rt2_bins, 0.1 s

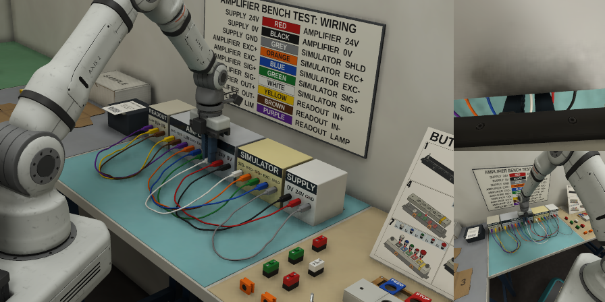R 628 -129 59, 1 -1 -100, -46 -89 0, 11. Base. Camera -719 -658 700, 86 31 -40, 35 -94 4

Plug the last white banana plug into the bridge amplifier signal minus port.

0 129 128 128 128 128 128 195 128 128 128
